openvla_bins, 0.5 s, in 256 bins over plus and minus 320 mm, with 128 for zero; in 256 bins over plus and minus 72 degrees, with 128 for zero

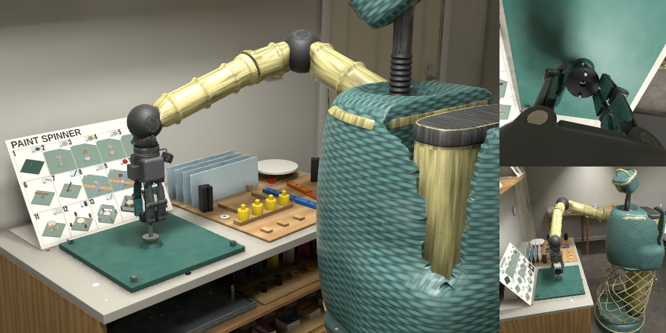R -251 113 1771, 1 96 29, 59 23 -78, 51. Base. Camera 731, -1 -96 -29

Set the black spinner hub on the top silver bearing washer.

128 135 130 128 128 128 105 128 128 128
